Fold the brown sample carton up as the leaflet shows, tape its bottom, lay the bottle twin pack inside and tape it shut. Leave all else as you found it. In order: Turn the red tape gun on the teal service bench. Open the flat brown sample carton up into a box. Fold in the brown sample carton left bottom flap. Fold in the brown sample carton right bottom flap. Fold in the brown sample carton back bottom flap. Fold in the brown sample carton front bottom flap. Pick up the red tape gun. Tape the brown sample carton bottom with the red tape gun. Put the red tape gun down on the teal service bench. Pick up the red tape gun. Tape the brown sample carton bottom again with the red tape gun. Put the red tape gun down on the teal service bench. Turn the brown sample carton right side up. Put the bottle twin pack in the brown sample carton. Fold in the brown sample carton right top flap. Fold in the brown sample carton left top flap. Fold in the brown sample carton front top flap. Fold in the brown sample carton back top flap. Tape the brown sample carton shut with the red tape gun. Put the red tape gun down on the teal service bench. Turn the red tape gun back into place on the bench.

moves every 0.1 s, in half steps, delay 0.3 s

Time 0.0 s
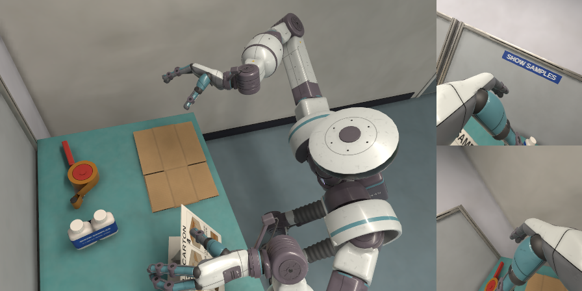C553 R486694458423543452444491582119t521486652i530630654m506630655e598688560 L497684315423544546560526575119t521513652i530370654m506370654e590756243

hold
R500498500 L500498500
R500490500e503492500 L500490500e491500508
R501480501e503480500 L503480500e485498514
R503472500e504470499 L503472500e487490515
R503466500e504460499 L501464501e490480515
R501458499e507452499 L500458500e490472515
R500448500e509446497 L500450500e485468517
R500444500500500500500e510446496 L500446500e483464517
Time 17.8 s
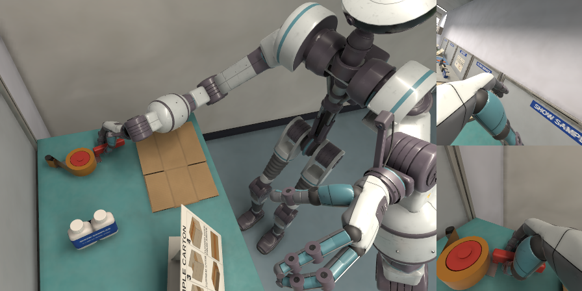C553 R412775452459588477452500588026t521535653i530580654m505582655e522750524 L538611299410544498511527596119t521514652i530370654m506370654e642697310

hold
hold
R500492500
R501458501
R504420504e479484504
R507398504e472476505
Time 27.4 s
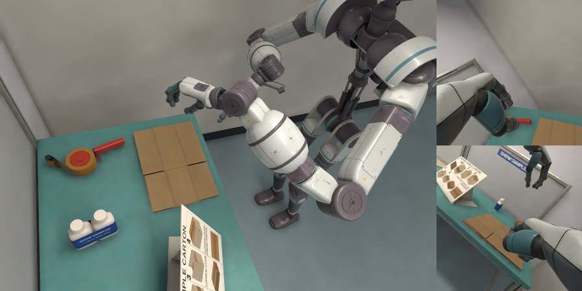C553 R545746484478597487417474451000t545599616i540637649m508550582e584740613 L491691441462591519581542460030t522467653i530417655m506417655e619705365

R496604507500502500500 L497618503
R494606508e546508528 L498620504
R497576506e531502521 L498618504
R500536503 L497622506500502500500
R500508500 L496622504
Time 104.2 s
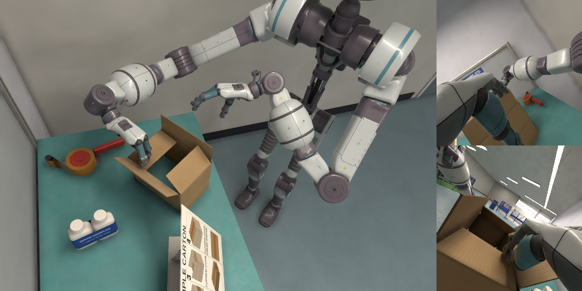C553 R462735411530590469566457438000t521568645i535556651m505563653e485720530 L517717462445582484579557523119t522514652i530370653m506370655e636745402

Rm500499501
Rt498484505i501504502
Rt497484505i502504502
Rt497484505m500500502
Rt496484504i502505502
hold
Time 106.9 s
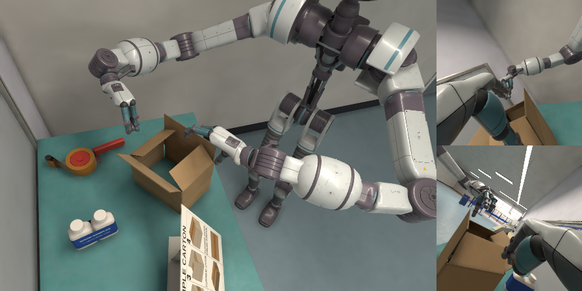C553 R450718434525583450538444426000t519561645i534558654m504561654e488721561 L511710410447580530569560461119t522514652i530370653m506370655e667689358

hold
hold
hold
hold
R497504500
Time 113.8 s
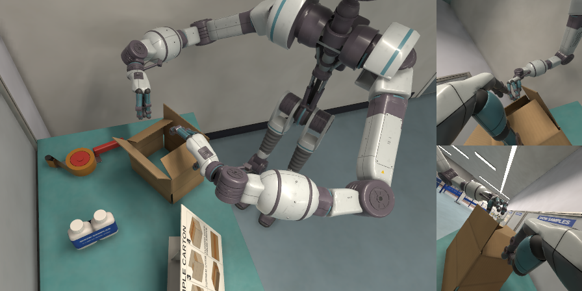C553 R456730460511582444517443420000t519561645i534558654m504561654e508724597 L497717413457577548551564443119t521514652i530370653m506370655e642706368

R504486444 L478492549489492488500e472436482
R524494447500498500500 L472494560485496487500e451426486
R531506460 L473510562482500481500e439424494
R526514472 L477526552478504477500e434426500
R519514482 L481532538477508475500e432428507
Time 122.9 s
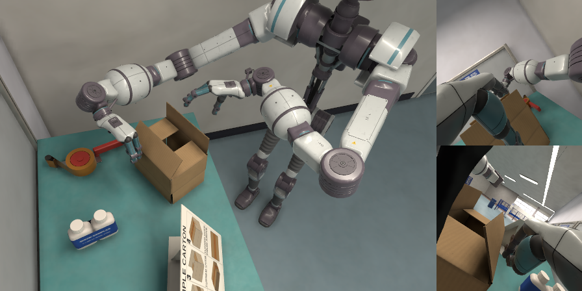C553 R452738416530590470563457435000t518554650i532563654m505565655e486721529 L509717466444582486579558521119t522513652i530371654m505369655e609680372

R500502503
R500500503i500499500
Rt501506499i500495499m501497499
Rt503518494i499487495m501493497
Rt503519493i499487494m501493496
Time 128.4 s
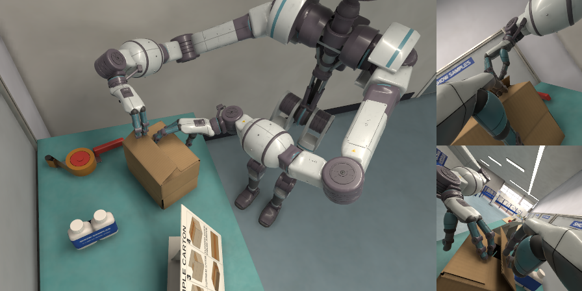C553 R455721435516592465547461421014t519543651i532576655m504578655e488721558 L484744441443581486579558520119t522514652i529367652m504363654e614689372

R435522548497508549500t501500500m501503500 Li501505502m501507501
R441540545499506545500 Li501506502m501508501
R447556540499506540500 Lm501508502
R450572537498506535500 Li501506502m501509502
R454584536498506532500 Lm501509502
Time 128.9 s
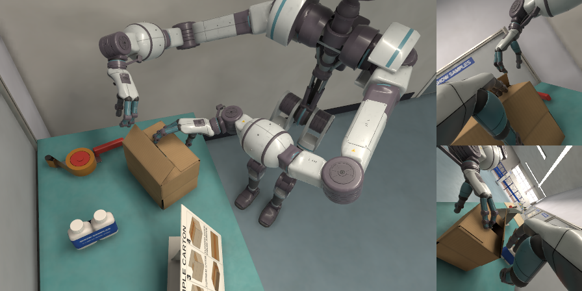C553 R438721447476590463554481418052t521522653i530594655m506593654e488715573 L484744441443581486578559520119t522513652i530367652m505364653e614689372

R455592534499506531500 Li501506503m501509502
R457594533499506531500 Li501507503m501510502
R465576525498504524500
R483540514 Li500506502m501510501
R494510503 Li500506502m501510501
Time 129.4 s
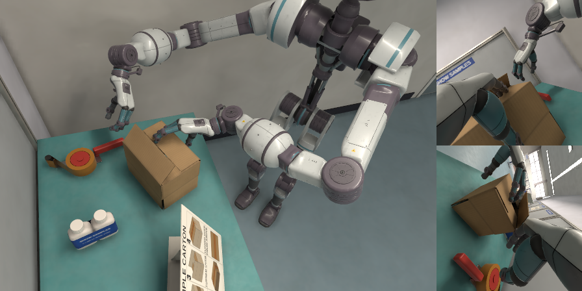C553 R424740456449578463554496416051t521522653i530594655m506593655e496720584 L484744441443581485578559520119t522513652i530369653m505367654e614689372

Lm501510501
hold
hold
Li499506502m500510502
R497502497
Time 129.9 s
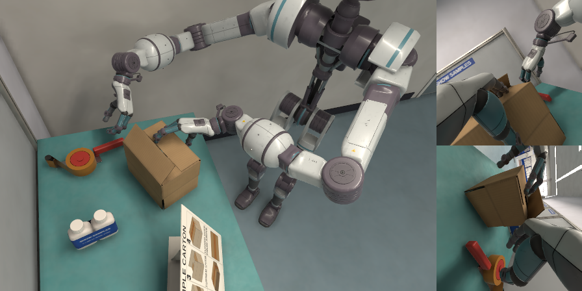C553 R421747459442573463553500415051t521522653i530594655m506593655e501724587 L484743441443581486578559520119t522513652i531370654m506369654e614689372

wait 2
Li500505502m501510501
hold
R499496499501500499500t500502500i499497500m500498500
R502474490502500487500t500505500i499494500m500495500 Li500504501
R505448479501498475500i500494500m500495500
R508436473501496469500t500504500i500494500m500495500
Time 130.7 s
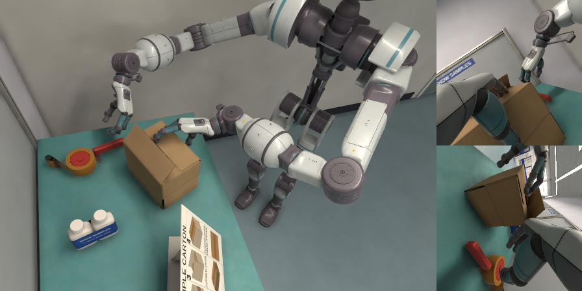C553 R421748459443573463553500415051t521522653i530594655m506593655e501724586 L483743441442580485578559520119t522513652i530371654m506370654e614689372

R509438472501496466500t500503500i500494500m500495500 Li500502501
R509436472501496466500t500503500i500494500m500495500
R509436472501496466500t500503500i500494500m500495500
R509440472501496466500t500504500i500494500m500495500 Li499502501
R513446471501496469500t500504500i500493500m500495500
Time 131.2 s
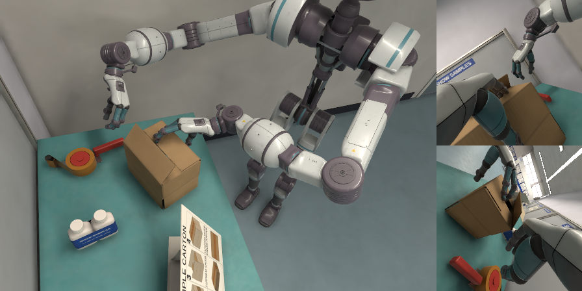C553 R424734453461585463554488416036t522528653i530584655m506585655e493718580 L484743441442580485578560520119t522513652i530372654m506371654e614689372

R521456464501496472500t500504500i500493500m500495500
R529466458501496472500t500504500i500493499m500495500 Lm500509502
R539480451501498475500t500504500i500493499m500495500 Li500503501
R545488449501498477500t499504500i500494500m500495500
R549492448501498477500t499505500i500496500m500495500
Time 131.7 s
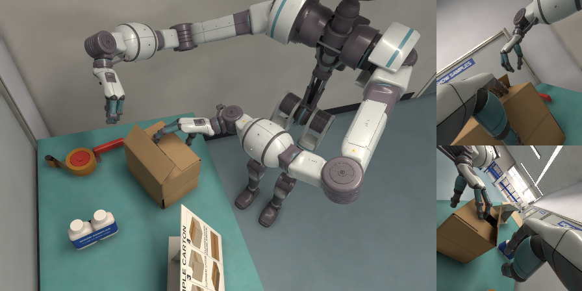C553 R429720445487592463551474418021t522534653i530573655m506577655e485713567 L484743441442580485578559520119t522513652i530370654m506370654e614689372

R549492448501498477500t500505500i500496500m500495500
R548492446501498477500t500505500m500495500
R548498449499496479500t500505500m500495500
R545508460499498482500t500505500
R539524477500498486500t500505500 L500512500
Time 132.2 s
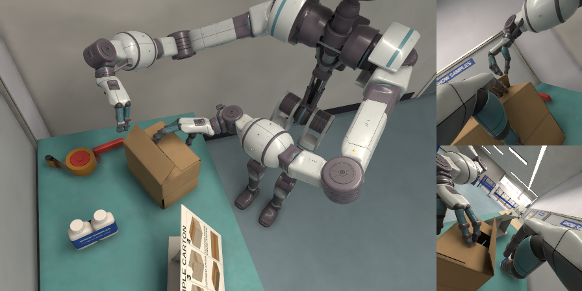C553 R442717432507593464546465418006t521541653i530565655m506569655e484716555 L484743441443580485578559520119t522513652i530370653m506369654e614689372

R531540498t500505500 L501508499
R522550512t500505500 L503500500503502494500
R512536513499500499500t500503499i500498499m500499499 L510476499502506496500
R506518506t501511496i500491497m500495498 L517456500502508496500e513454479
R504518502t502515494i499489495m500494497 L514462498i500499500m500505500
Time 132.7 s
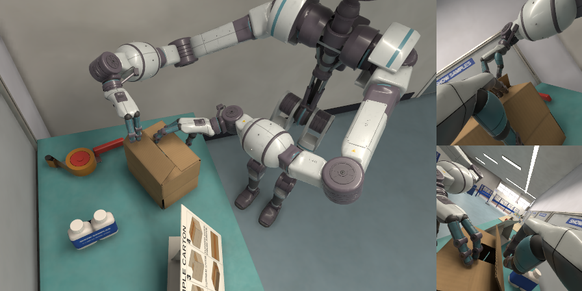C553 R453722426518592465543460419000t521548653i530565655m506565655e486721550 L484743441443581485578559520119t522513652i530370653m506370655e614689372

R504534502t501507498i499494498m500498499 L507486499i500498499m500502500
R504548504t501500500i500498499m500501500 Lm500500499
R504546504i501498499 Li500497499m500499500
R503534503t501504499i500494498m500499500 Lm500499500
R500520500t502515494i499486495m500494498 Lm500498500
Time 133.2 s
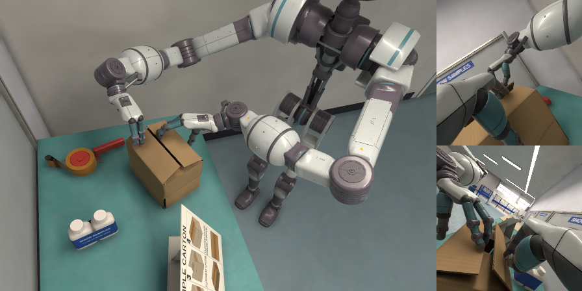C553 R455729428519591464543459419000t520552652i529565655m506562653e489724553 L487736441443582488580558517119t522513652i530374655m506375655e617683369

Rt504524488i499479490m501491495 Lm500498500
Rt504524488i499479490m501491495 Lm500498500
Rt505520490i503482492m501493496 Lm500498500
Rt504513494i505487495m500496498 L496502498
Rt503505497i503492497m499498499 L488512490500502500500
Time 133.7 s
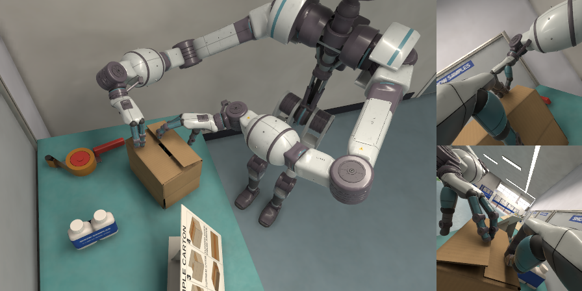C553 R456732429519591464543459419000t518554650i525566655m506562654e490726554 L487736441444582488580558517119t522513652i530371654m506371655e617683369

Rt501497500i498499499m499500500 L482524481500504500500
Rt501499499i499497499 L484536480
Rt502509495i499490496m500496498 L488536487e498514504
Rt504520490i499483492m501492496 L493526496
Rt504520490
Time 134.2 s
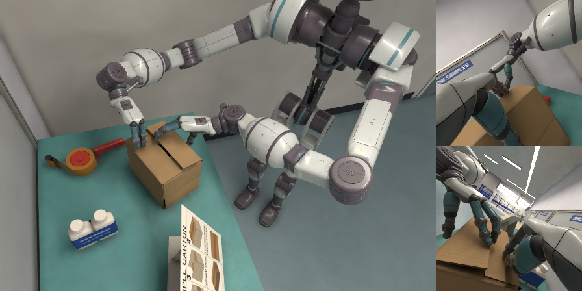C553 R456733429519591464543459419000t520554649i532565654m505563654e490726554 L484739439443582489580558515119t522514652i530371654m506369655e617684369

Rt504519492 L499506499m500501500
Ri495493496
Ri494492496
Rt503514494m502493496 L499508499
R499500501i495490495 L499512499m500502500
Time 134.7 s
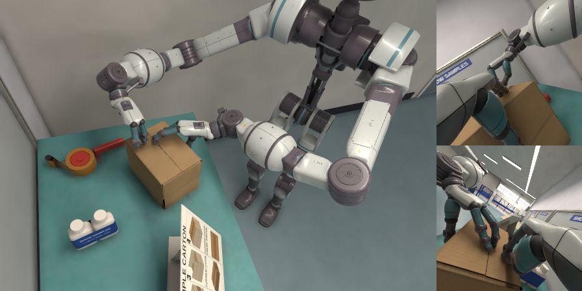C553 R456733428519591464543459419000t521562646i535556651m505562653e491726554 L483743438443581489580558515119t522514652i530370653m506369654e617686370

R493466507t503501500i498497499m501500499 Li500501500
R485430514500502503500t501477505i499518503m499515501e477464511
R471424528500502517500t501464506i501529503m499524502 Lm500504501
R461450540501504530500t500464507i501531503m498527503
R451478550500504541500t500473503i500520501m501517501
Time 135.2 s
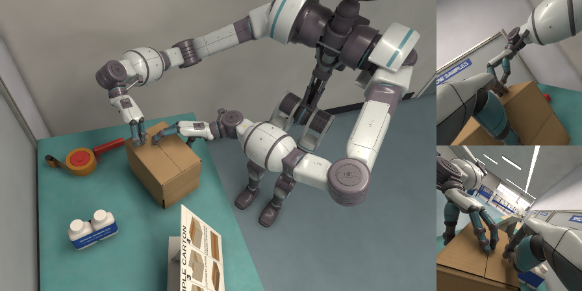C553 R455729429519591464543459419000t519563646i532561653m505565653e490726555 L483743438442581489579559515119t522514652i530370653m506368654e618687370

R443492554499506548500t500488501i499508500 Lm500504501
R443510554499506551500t501494500i498502499m502502499
R446528551499506548500
R451546547499504542500t501500500 Lm500504501
R455562543499504537500 Lm500505501
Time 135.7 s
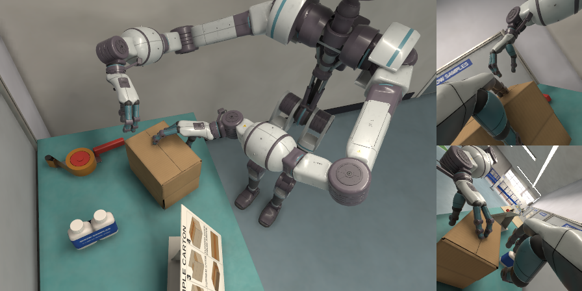C553 R442719441487592463550474418051t520522653i532594656m505594655e486716566 L483743438442581489579559515119t522514652i530371654m506369654e618687370

R459578539499504534500t501501501i499499500
R461588537499504531500
R462592536499504531500 Li500499499
R465588533499504528500
R478558521501502518500
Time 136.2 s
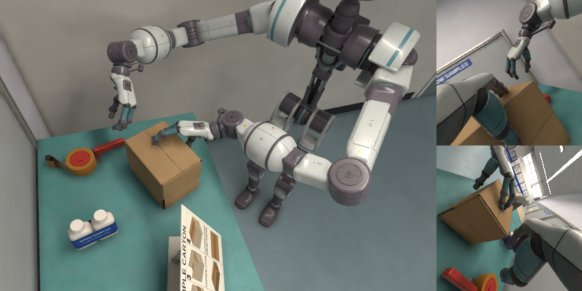C553 R429734452455582463554492416051t521522653i530593655m506593655e493717582 L483743438442581489579559515119t522514652i530371654m506369654e618687370

hold
Lm501505501
hold
Li500498499
Li500497498
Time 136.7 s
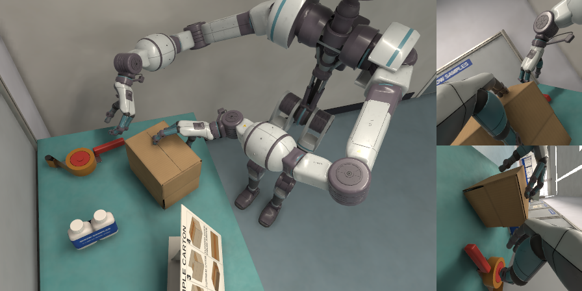C553 R423747458442573464553500415050t521523653i530593655m506593655e501723588 L483743438442581489579559515119t522514652i530371654m506369654e618687370

R489520494503500494500t500501500i500498500m500499500 Li500497498
R472554485509502486500t500505499i500496499m500498499 Li500496498
R460578478512502480500t500501500i500498500m500498500 Li500496498
R458582476512500480500t500503500i500497500m500496500 Li500495498
R467572482507500487500t501508499i500495499m500497499 Lm500506502
R479560490t500500501i500499500m500499500 Li500495498
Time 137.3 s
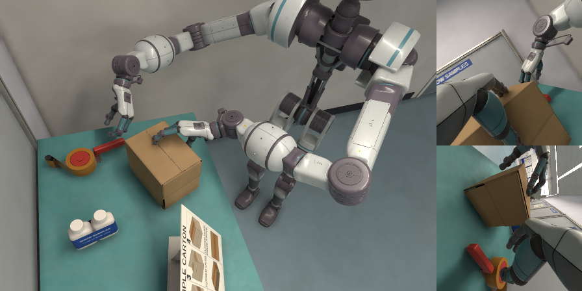C553 R421752457445577466553500415047t521524653i530591655m506593654e499723584 L483743438442581489579559515119t522514652i530371654m506369654e618687370

R487552493t500501500i500499500m500499500 Li500496498
R489550494498500504500t500509498i500494499m500496499 Li500496498m499507501
R490538496t499500500i500501500m500499500 L499510501
R496522498t500497501
R497504500 Lm500507501
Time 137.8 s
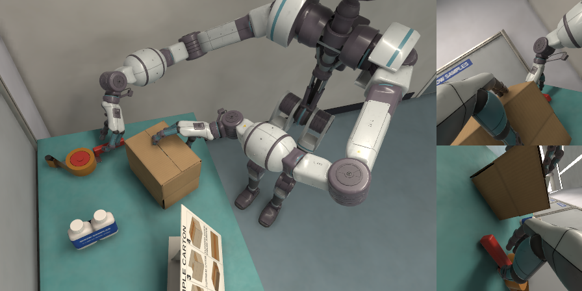C553 R414770453453583471553500415040t522528653i530587654m506589654e496727572 L483743437442581489579559515119t522514652i530368653m506368655e618687370

Rt500498500
Rt500504499i500497500m500497500
Rt500506499i500496500m500496500 Lm501507501
Rt500505500i500496500m500496500 Li501496498m501508501
Ri500496500m500496500
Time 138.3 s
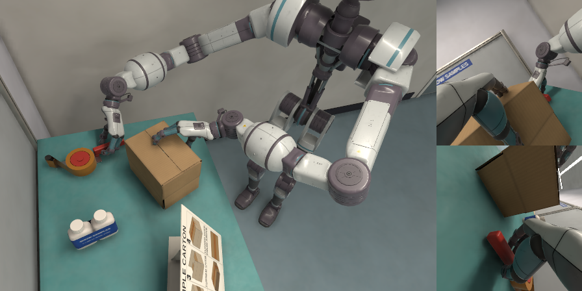C553 R413775453452582470553500415040t521528653i530588654m506588654e498729570 L483743438442581489579559515119t522514652i530368653m505369655e618687370

Rt500502500i500496500m500496500
Rt500503500i500496500m500496500
Rt500503500i500496500m500496500
Rt500503500i500496500m500496500
Rt500503500i500501500m500501500
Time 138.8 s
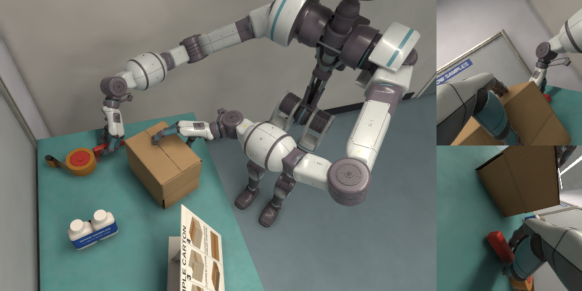C553 R413775453451582470553500415027t522534653i530582654m506582654e498729570 L483743438442581489579559515119t522513652i530368653m506369654e618687370

Rt500503500 Lm500508501
Rt500504499i500496499m500498499 Li500495498
Rt501516495i500487497m500493498 Li500495497
Rt503526490i500481494m501489496
Rt503529489i500480493m501489496 Li501497498
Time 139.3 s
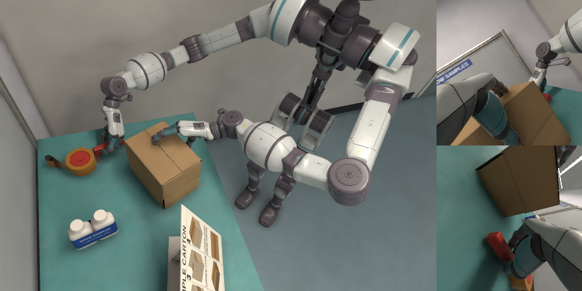C553 R413775453451582470553500415021t522538653i530580654m506580654e498729570 L483743438442581489579559515119t522513652i530368653m506369654e618687370

Rt503529489 Li501497498
Lm500509501
Li500497498
Li500497498
Li500497498
R494482497
R486446491
R478414485
R474404484 Lm501508502
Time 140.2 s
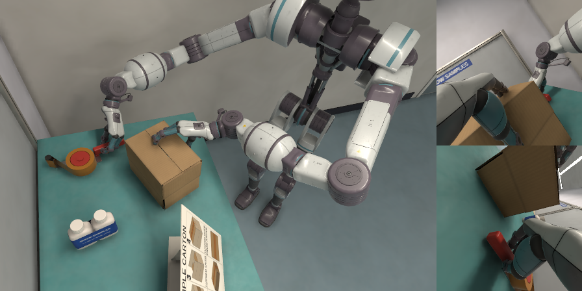C553 R413775453452582470553500415016t522541652i530577654m506577654e498729570 L483743438442581489579559515119t522513652i530368652m506370654e618687370

R471408481t504528489m500487495
R465412478
R464414476499500501500 Lm500507501
R467414479
R476418484500502497500
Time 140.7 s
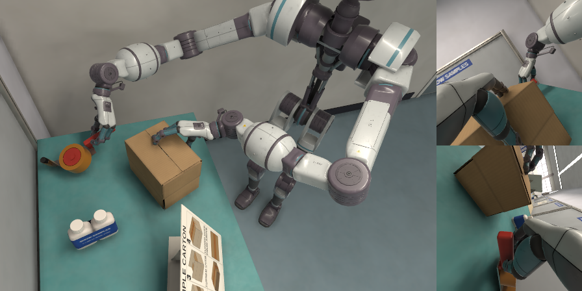C553 R406754449452582470553500415016t521541652i531576654m506579655e491722567 L483743438442581489579559515119t522513652i530368653m506370655e618687370

R486428491504502490500
R493446496512500480500t508528490i498478492
R496460498518500472500
R496470496519500468500
R493478493521500467500
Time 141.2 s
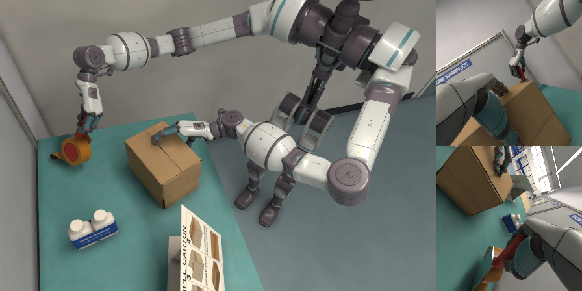C553 R400734445455585473552500415011t519543652i532576654m506571653e483713558 L483743438442581489579559515119t522513652i530368653m506370654e618687370

R492468491518500469500t507528489i497476491m500495498 Lm500506502
R489448491515500475500
R493424496509498483500
R501406501503498489500
R517398512497496489500
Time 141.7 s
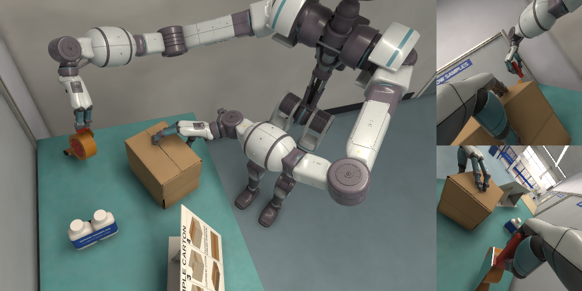C553 R400726445481597488552499415011t520543652i531577655m505571653e475702541 L483743438442581489579559515119t522513652i530368653m506370655e618687370

R535400522493492484500
R547404532489490480500t508527489i499475490m501497499 Lm500506501
R553408535488490478500
R554408537488490478500e494484531
R554408534486488477500e490466548
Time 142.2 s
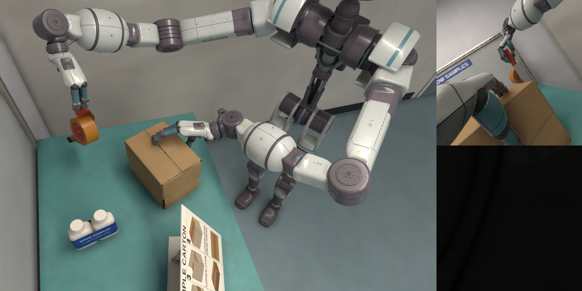C553 R404702447494599487555492417010t521543652i530578655m505570652e471691534 L483743438442580489579559515119t522513652i530368653m506370655e618687370

R556408535486488477500e490460551 Lm501507501
R556408535487488474500e495472541
R556408535487490474500e496472540
R554412534487490474500e496478534
R542426527488490481500e499486523 Lm500507501
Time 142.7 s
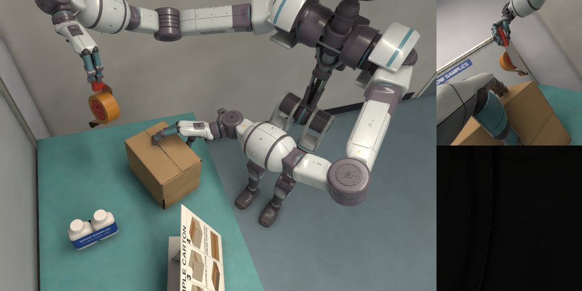C553 R420678456514596476560473424011t522543652i531578655m506570653e469685544 L483743438442580489579559515119t522513652i530368653m506370655e618687370

R521466513i498474489
R504494502497498494500
hold
hold
R500498500500500497500m501499500 Lm500507501
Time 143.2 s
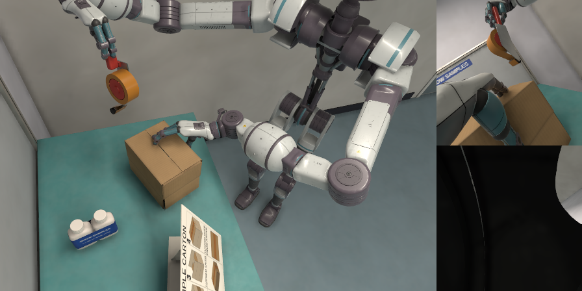C553 R431662462528591470560459431011t522543652i530578655m506570653e469680551 L483743438442581489579559515119t522513652i530367652m506369654e618688370

R506498494
R529500464
R557502432
R573500411501498499500
R576498411 Li501497498
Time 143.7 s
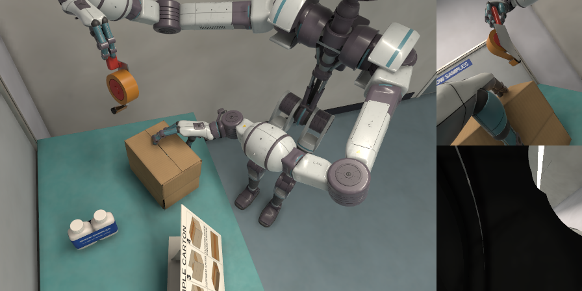C553 R431662461529591470559458431011t523543652i529578655m506570653e469680551 L483743438442581489579559515119t522513652i530368652m506370654e618688370

R574498413500500500500e502514462 Li501497498m501507502
R571500416500500500500e502512462
R573498417500500500500 Lm500507502
R576504414
R579504417500500500500
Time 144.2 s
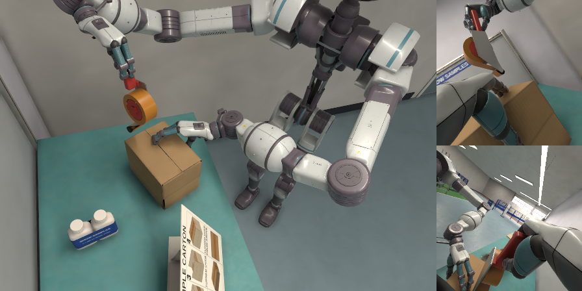C553 R450663439529592473560460431011t523543652i529578655m506570653e469686543 L483743437442581489579559515119t522513652i530368653m506370654e618687370

R581506423501500501500 Li500497498
R585508427503500503500 Li500497498
R588512430504500504500e505506453 Li500497498
R588512430504500504500e507502452 Li500497498
R588514430506500503500e508504448 Li500497498
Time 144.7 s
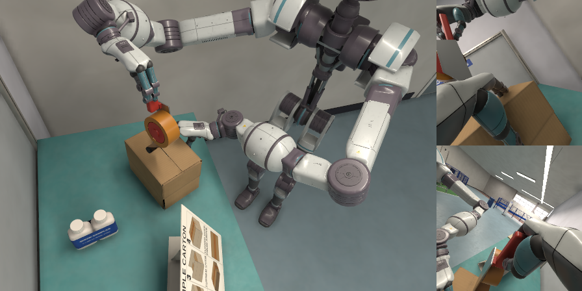C553 R470664418527593475561464430011t523543652i529578655m506570653e470689530 L483743438442580489579559515119t522513652i530368653m506370655e618687370

R589514432506500503500t505527489i500473489m500501500 Li500497498
R588516433506500506500 Lm500506501
R576526441506500506500 Li500497498
R559542455504500504500
R535566475503502503500
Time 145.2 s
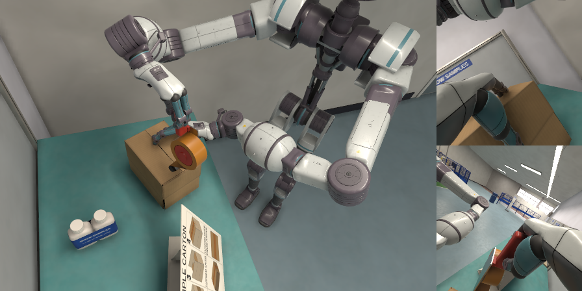C553 R493669400523596482563471428011t523543652i530578655m506570653e472690516 L483743438442581489579559515119t522513652i530368653m506370655e618687370

R516578493506502506500 Li500497498
R500568506514500512500 Li500497498
R493544513523500522500 Li500497498
R485520517535500531500
R483508519539500535500 Lm500506501
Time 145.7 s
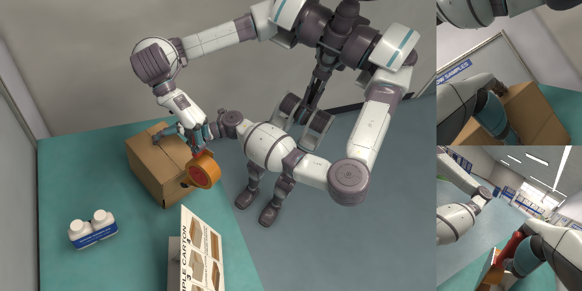C553 R504684393517598488564480426011t522543652i530578655m506571653e476695510 L483743438442581489579559515119t522513652i530368652m506370655e618687370

R485500514528500523500
hold
Rt507530488
R496498504503500503500 Li500497498
R497498503501500501500
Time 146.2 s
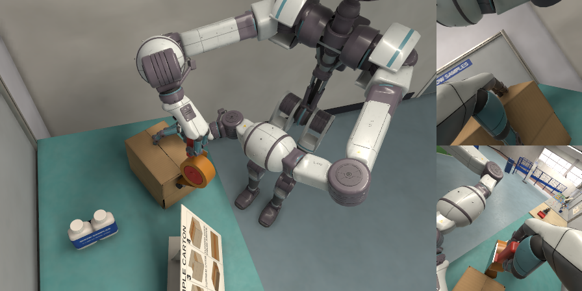C553 R501688397496599512565512425012t521541653i530576654m506571653e474686504 L483743437442581489579559515119t522513652i530368652m506369654e617687370

R497498503493500493500
R494500503482500484500
R491500505478502480500 Li500497498m499507501
R494498506479506478500e499532542
R499498501486512480500e499522534
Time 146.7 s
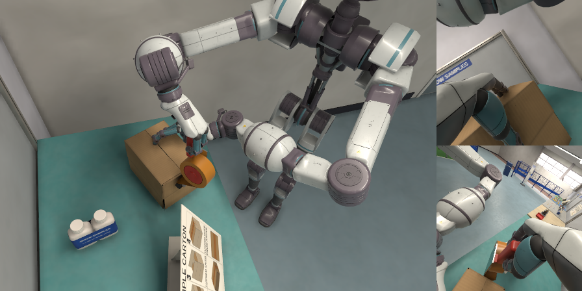C553 R501688397500600507566505425012t521541653i530576654m506571653e474687506 L483743438442581489579559515119t522513652i530367652m506369654e617687370

R500500497498516486500
R500498494511512500500 Li501497498
R500498494522506515500 Li501497498m500507501
R502498496528502523500 Li501497498
R503498497529500525500 Li500498498
